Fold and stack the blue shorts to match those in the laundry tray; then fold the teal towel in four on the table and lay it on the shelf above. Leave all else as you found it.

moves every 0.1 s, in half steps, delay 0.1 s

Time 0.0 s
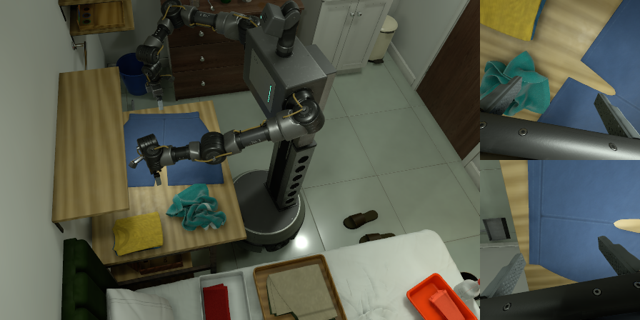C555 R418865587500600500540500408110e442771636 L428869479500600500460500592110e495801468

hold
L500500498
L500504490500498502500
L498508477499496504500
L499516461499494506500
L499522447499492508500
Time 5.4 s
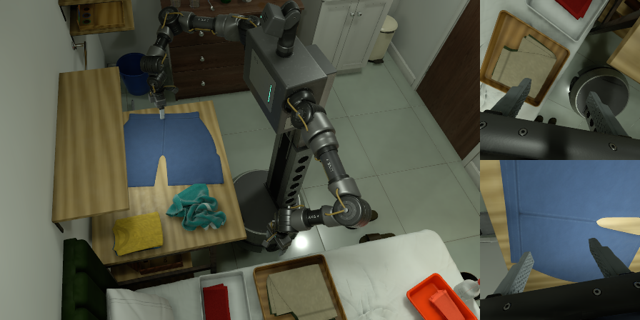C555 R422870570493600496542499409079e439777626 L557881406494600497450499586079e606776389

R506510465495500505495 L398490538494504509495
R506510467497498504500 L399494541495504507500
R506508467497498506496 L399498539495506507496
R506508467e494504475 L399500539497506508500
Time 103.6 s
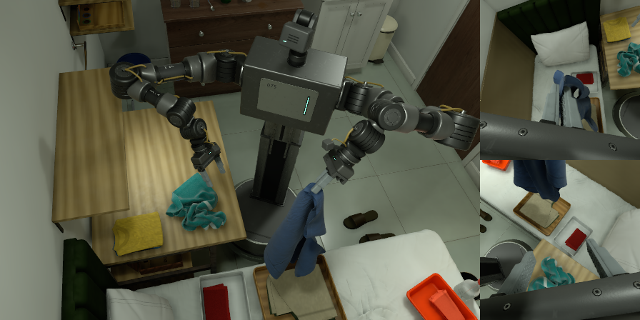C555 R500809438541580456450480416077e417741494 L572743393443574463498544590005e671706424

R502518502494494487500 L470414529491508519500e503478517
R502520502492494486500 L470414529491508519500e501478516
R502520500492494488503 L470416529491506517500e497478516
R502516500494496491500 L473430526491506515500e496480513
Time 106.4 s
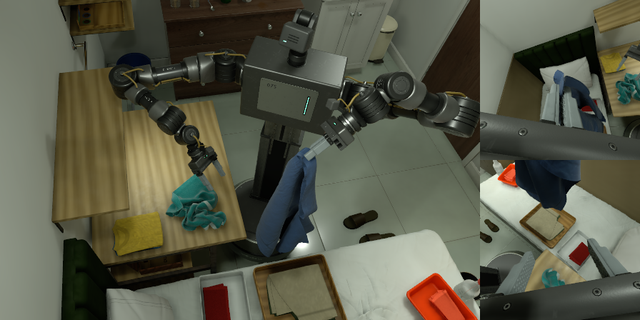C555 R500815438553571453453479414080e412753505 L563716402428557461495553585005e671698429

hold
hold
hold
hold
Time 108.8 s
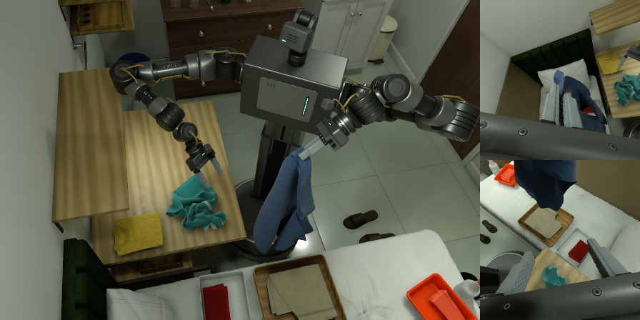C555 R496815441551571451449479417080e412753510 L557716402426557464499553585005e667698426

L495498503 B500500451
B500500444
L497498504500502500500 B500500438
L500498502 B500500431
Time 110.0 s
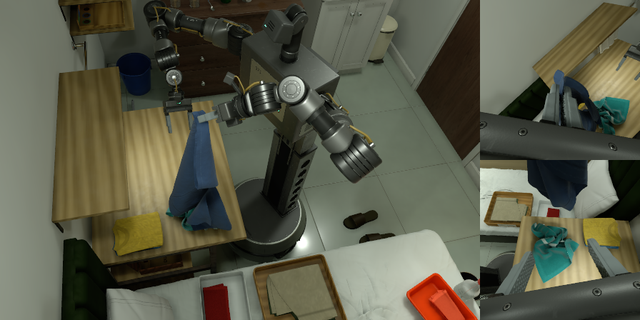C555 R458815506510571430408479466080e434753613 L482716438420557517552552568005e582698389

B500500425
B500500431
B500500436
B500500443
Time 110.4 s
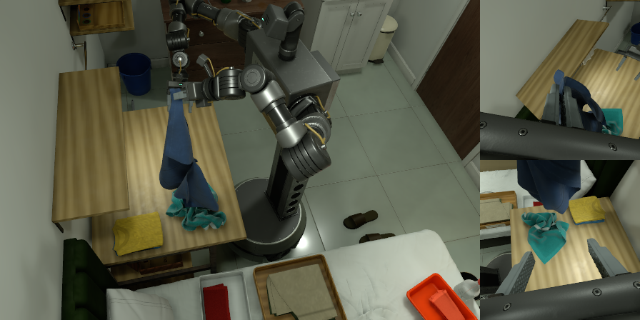C555 R455815530495571429403479485080e454753640 L464716459425557533565552555005e552698390

L505498497 B500500449
R500500498 B501500458
L503498496 B501500466
R501500496 B500500476
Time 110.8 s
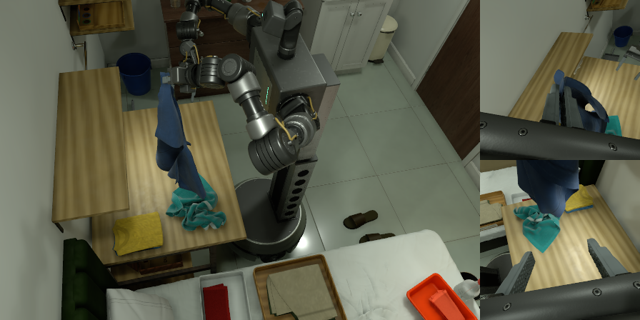C555 R456815546486571431402479498080e470754655 L456716473430557543571552546005e534698393

B499500485
R503498496500498500500 L505498497 B501500492
B507500489
B517500474
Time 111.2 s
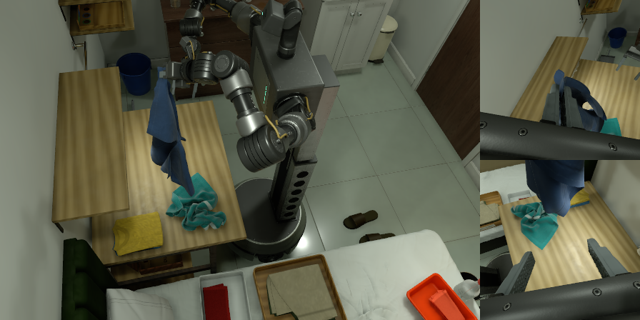C555 R456815549484571431402479501080e473754658 L454716477432557546573553544005e528698394

R494502501 L492502501 B528499455
B537498442
R486506508 B541498437
L488502510 B539498441
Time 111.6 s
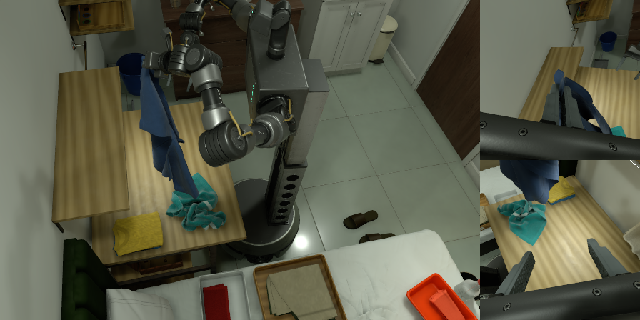C555 R446815564474571435404479516080e480754669 L432717493440557556579552532005e494698401

B533499449
B523499463
L520492491 B511500482
hold
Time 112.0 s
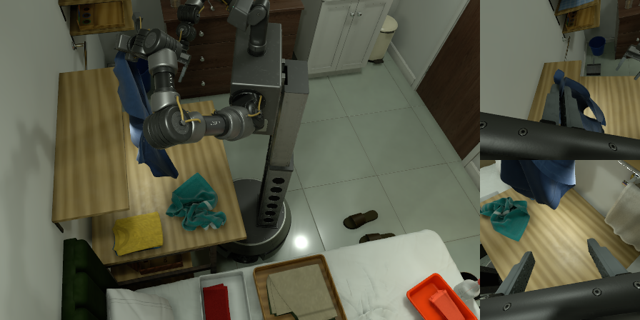C555 R439816578467571438406480527080e486754677 L417717509447558562582552522005e471698408

R507496493 L512494490
hold
hold
hold
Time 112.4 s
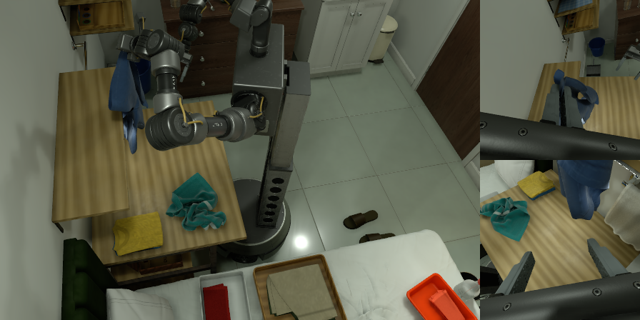C555 R441815576466571438406479527080e486754677 L420716507446557562582553523005e469698408

hold
hold
hold
hold
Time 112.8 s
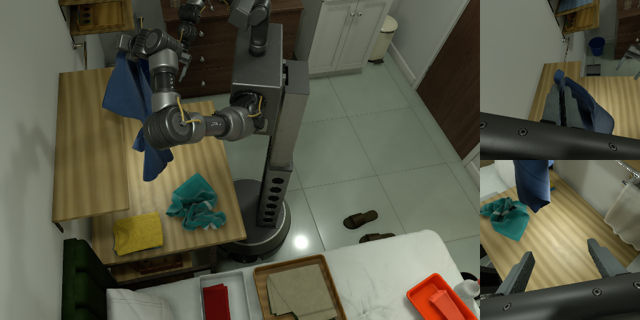C555 R440815577466571438406479527080e486754677 L419716508446557562582552523005e469698408

R500500498
hold
hold
hold
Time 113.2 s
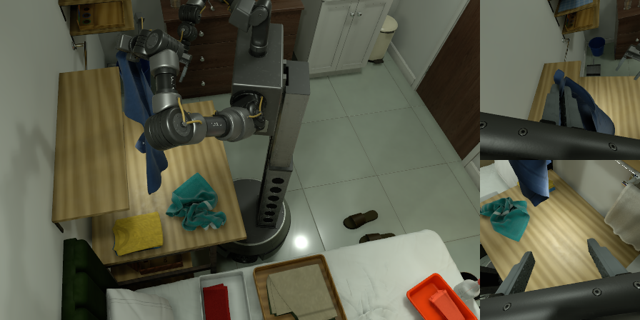C555 R440815576466571438406479527080e486754677 L419716507446557562582552523005e469698408

R502498500
hold
hold
hold
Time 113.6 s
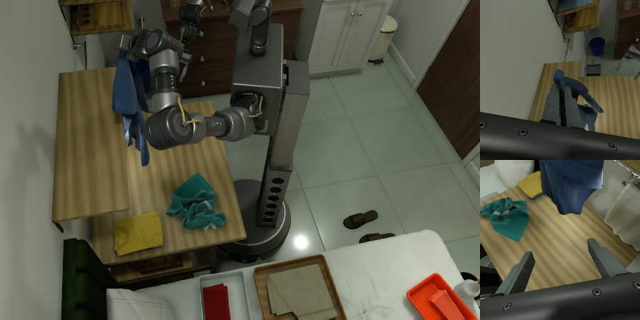C555 R440815577466571438406479527080e486753677 L419716507446557562582552523005e469698408

hold
hold
hold
hold
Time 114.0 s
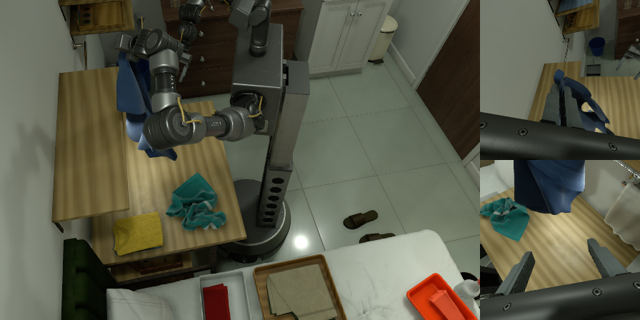C555 R440815577466571438406479527080e486753677 L419716508446557562582552523005e469698408

hold
hold
hold
hold
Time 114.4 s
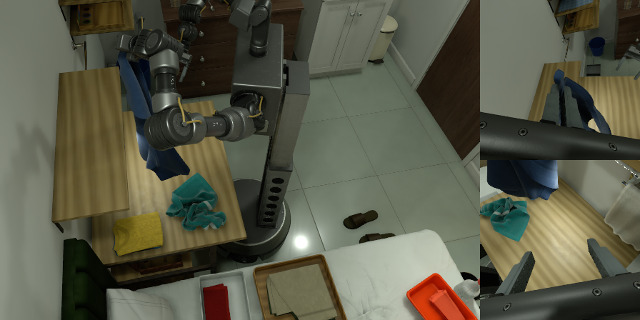C555 R440815577466571438406479527080e486753677 L419716507446557562582552523005e469698408

hold
hold
hold
hold
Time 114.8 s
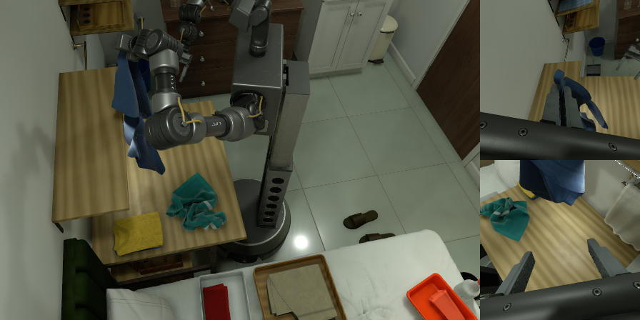C555 R440815577466571438406479527080e486753677 L419716507446557562582552523005e469698408

hold
hold
hold
hold
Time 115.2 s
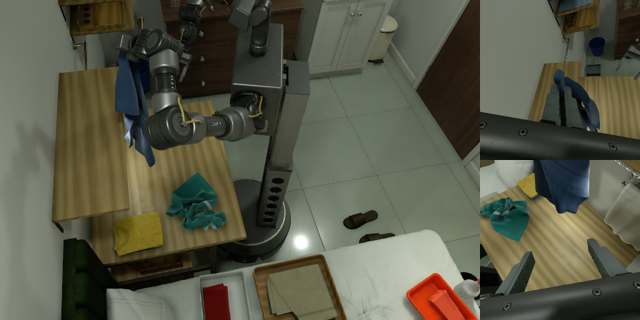C555 R440815577466571438406479527080e486753677 L419716507446557562582552523005e469698408

hold
hold
hold
hold
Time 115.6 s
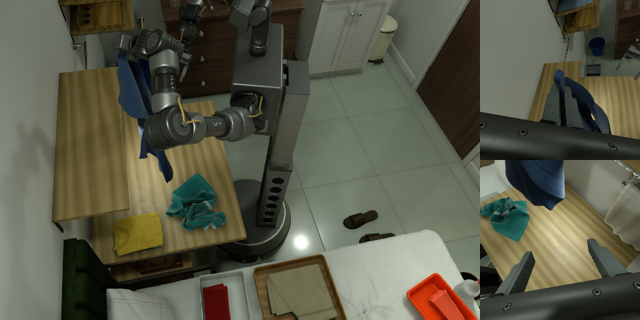C555 R440815577466571438406479527080e486753677 L419716507446557562582552523005e469698408

hold
hold
hold
hold
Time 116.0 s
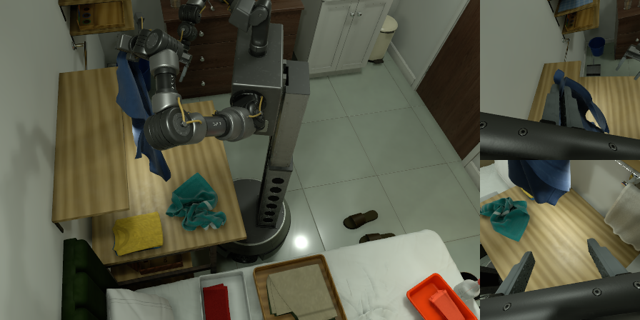C555 R440815577466571438406479527080e486753677 L419716507446557562582552523005e469698408

hold
hold
hold
hold
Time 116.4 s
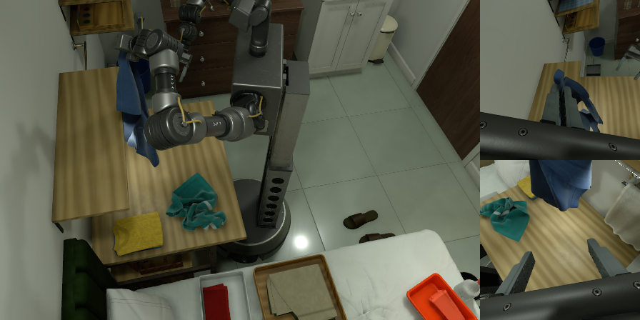C555 R440815577466571438406479527080e486753677 L419716507446557562582552523005e469698408

hold
hold
hold
hold
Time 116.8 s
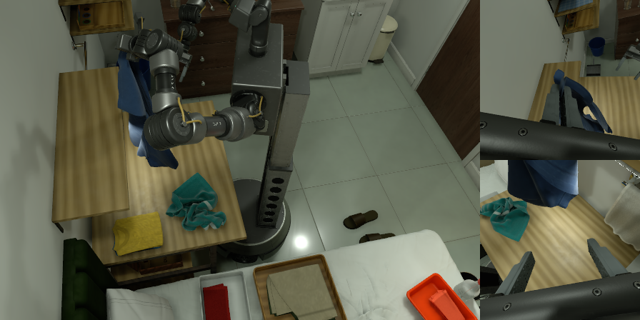C555 R440815577466571438406479527080e486753677 L419716507446557562582552523005e469698408

hold
hold
hold
hold
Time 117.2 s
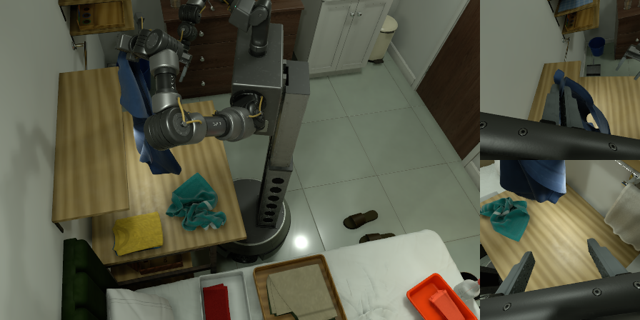C555 R440815577466571438406479527080e486753677 L419716507446557562582552523005e469698408

hold
hold
hold
hold
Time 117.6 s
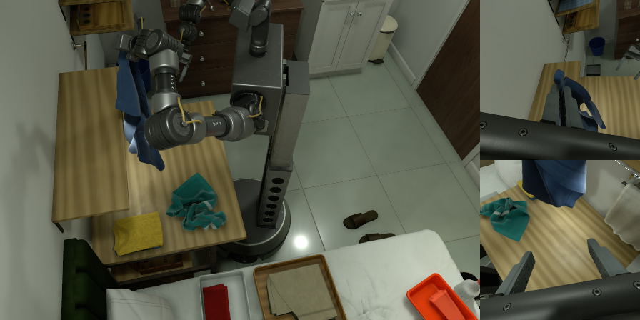C555 R440815577466571438406479527080e486753677 L419716507446557562582552523005e469698408

hold
hold
hold
hold
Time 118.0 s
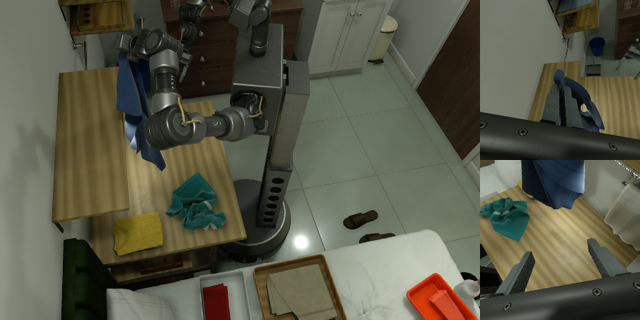C555 R440815577466571438406479527080e486753677 L419716507446557562582552523005e469698408

hold
hold
hold
hold
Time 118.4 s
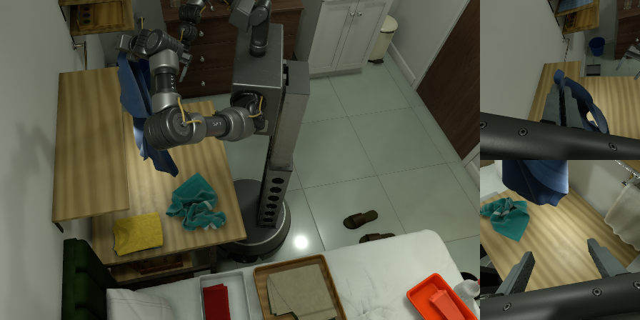C555 R440815577466571438406479527080e486753677 L419716507446557562582552523005e469698408

hold
hold
hold
hold
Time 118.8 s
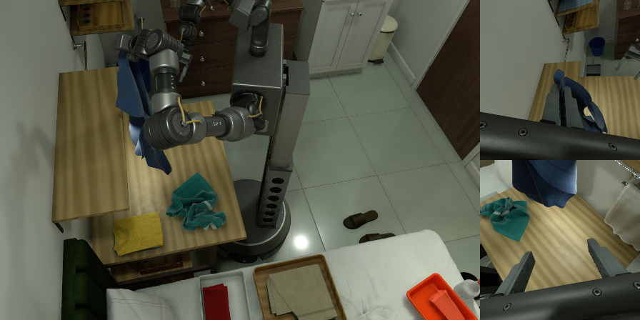C555 R440815577466571438406479527080e486753677 L419716507446557562582552523005e469698408

hold
hold
hold
hold
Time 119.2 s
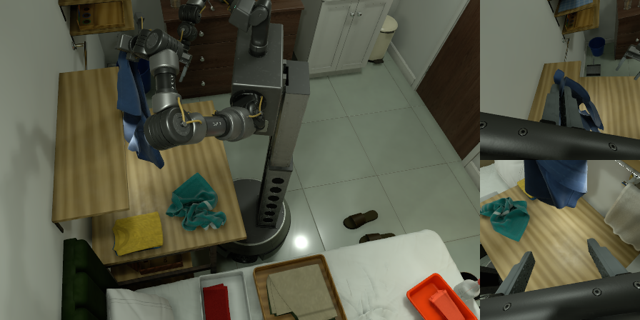C555 R440815577466571438406479527080e486753677 L419716507446557562582552523005e469698408

hold
hold
hold
hold
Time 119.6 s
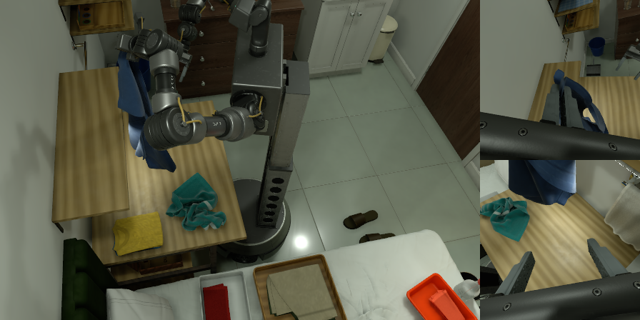C555 R440815577466571438406479527080e486753677 L419716507446557562582552523005e469698408

hold
hold
hold
hold
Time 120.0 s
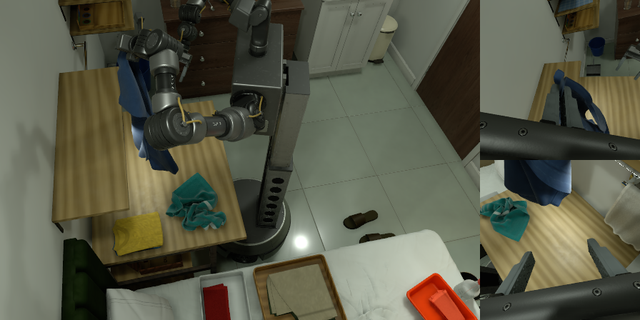C555 R440815577466571438406479527080e486753677 L419716507446557562582552523005e469698408

hold
hold
hold
hold
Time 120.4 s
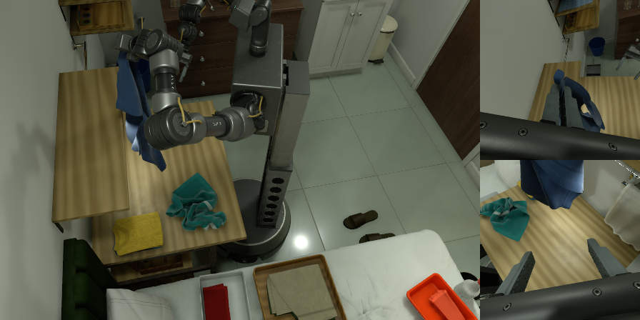C555 R440815577466571438406479527080e486753677 L419716507446557562582552523005e469698408

hold
hold
hold
hold
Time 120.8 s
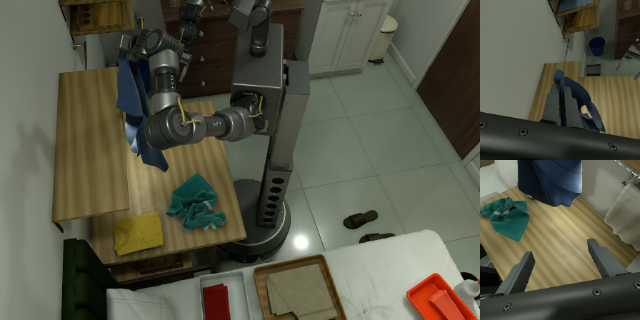C555 R440815577466571438406479527080e486753677 L419716507446557562582552523005e469698408

hold
hold
hold
hold
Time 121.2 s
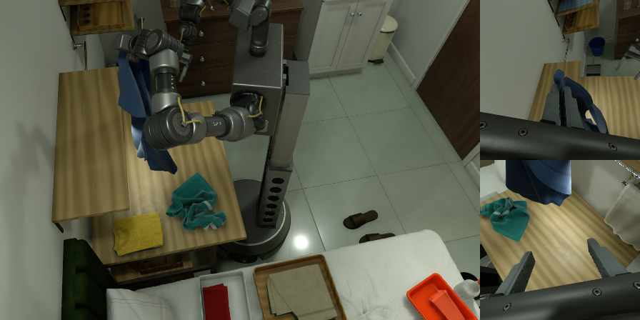C555 R440815577466571438406479527080e486753677 L419716507446557562582552523005e469698408

hold
hold
hold
hold
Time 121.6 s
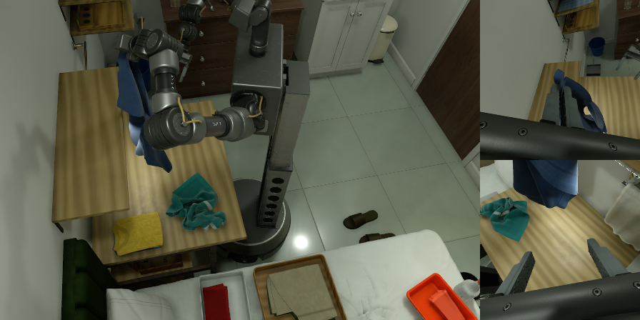C555 R440815577466571438406479527080e486753677 L419716507446557562582552523005e469698408

hold
hold
hold
hold
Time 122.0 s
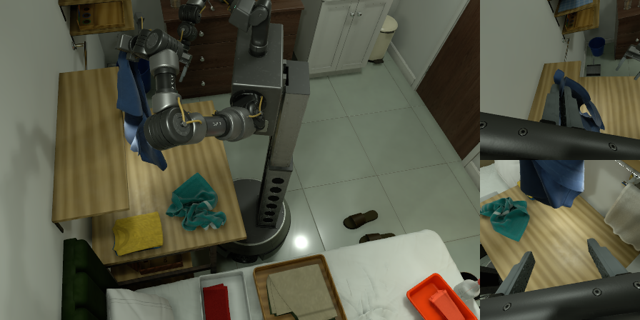C555 R440815577466571438406479527080e486753677 L419716507446557562582552523005e469698408

hold
hold
hold
hold
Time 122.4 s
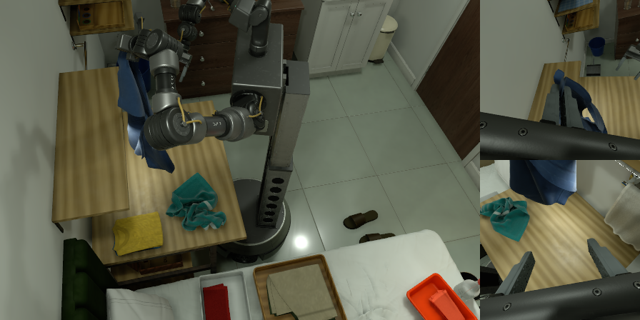C555 R440815577466571438406479527080e486753677 L419716507446557562582552523005e469698408

hold
hold
hold
hold
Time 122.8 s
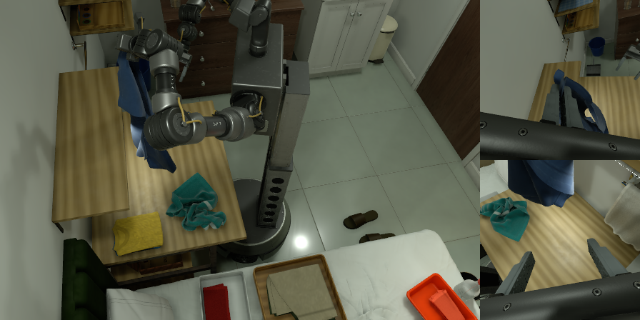C555 R440815577466571438406479527080e486753677 L419716507446557562582552523005e469698408

hold
hold
hold
hold
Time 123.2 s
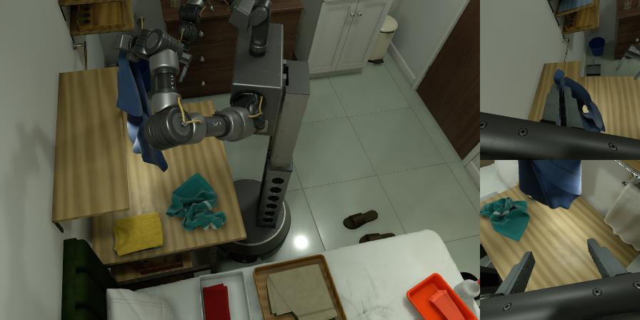C555 R440815577466571438406479527080e486753677 L419716507446557562582552523005e469698408

hold
hold
hold
hold
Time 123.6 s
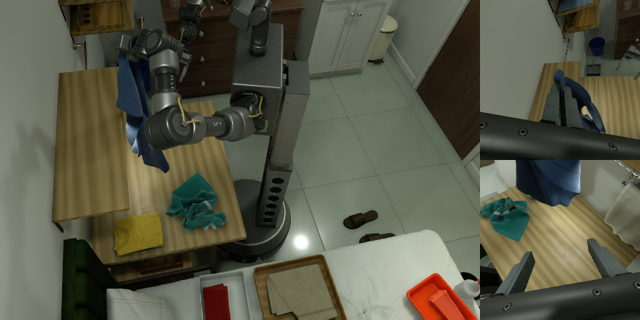C555 R440815577466571438406479527080e486753677 L419716507446557562582552523005e469698408

hold
hold
hold
hold
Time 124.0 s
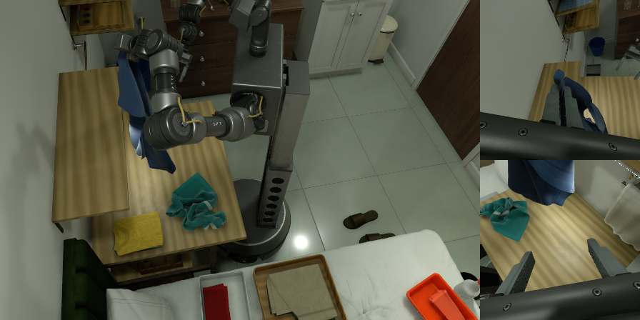C555 R440815577466571438406479527080e486753677 L419716507446557562582552523005e469698408

hold
hold
hold
hold
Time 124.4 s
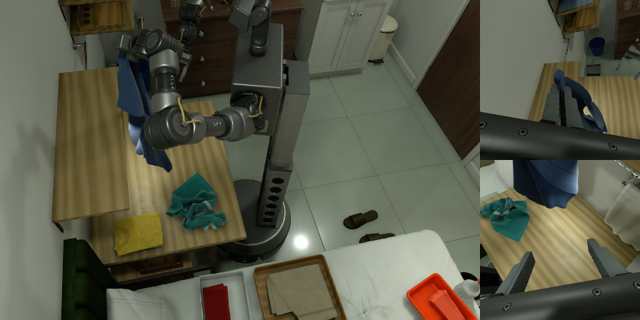C555 R440815577466571438406479527080e486753677 L419716507446557562582552523005e469698408

hold
hold
hold
hold
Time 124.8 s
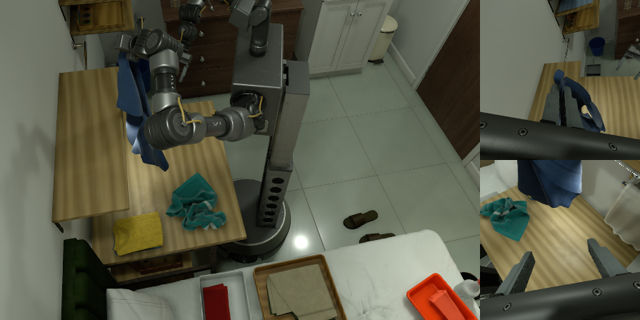C555 R440815577466571438406479527080e486753677 L419716507446557562582552523005e469698408

hold
hold
hold
hold
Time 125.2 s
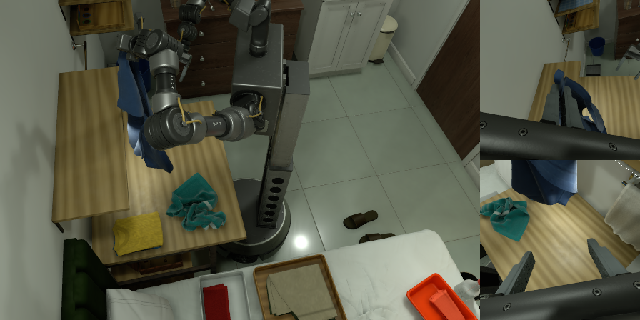C555 R440815577466571438406479527080e486753677 L419716507446557562582552523005e469698408

hold
hold
hold
hold
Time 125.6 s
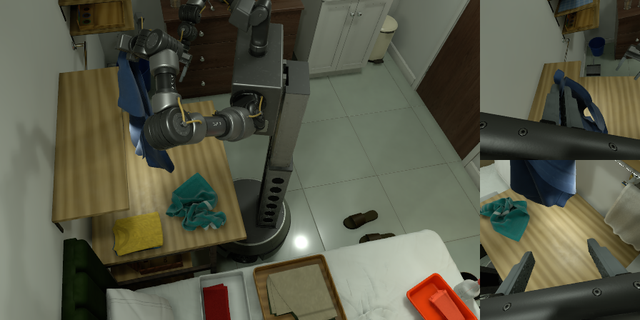C555 R440815577466571438406479527080e486753677 L419716507446557562582552523005e469698408

hold
hold
hold
hold
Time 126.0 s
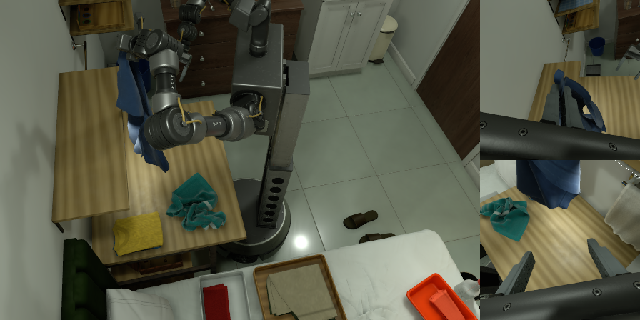C555 R440815577466571438406479527080e486753677 L419716507446557562582552523005e469698408

hold
hold
hold
hold
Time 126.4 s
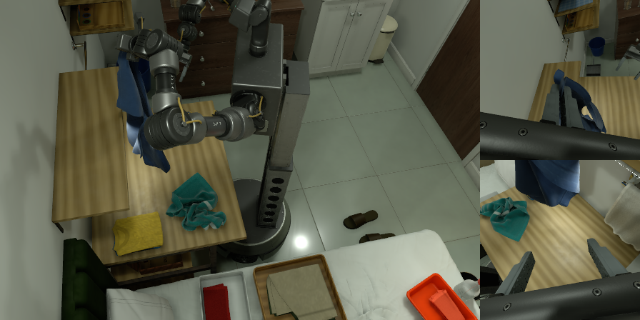C555 R440815577466571438406479527080e486753677 L419716507446557562582552523005e469698408

hold
hold
hold
hold
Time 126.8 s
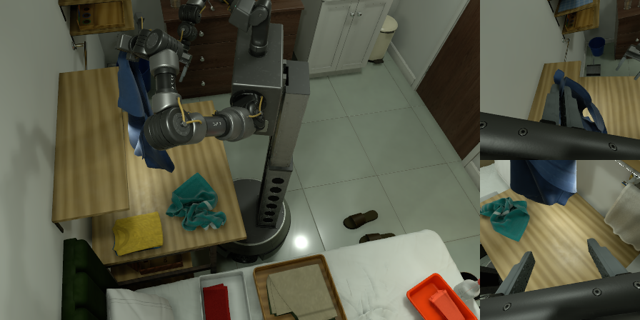C555 R440815577466571438406479527080e486753677 L419716507446557562582552523005e469698408

hold
hold
hold
hold
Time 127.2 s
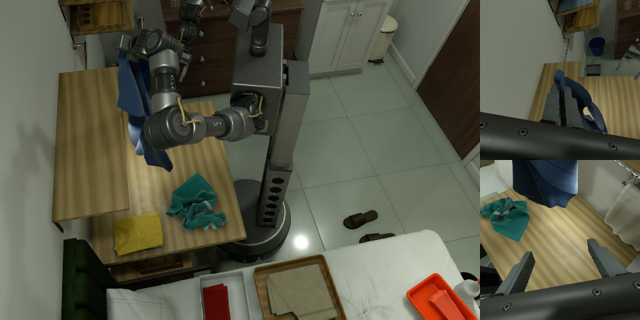C555 R440815577466571438406479527080e486753677 L419716507446557562582552523005e469698408

hold
hold
hold
hold
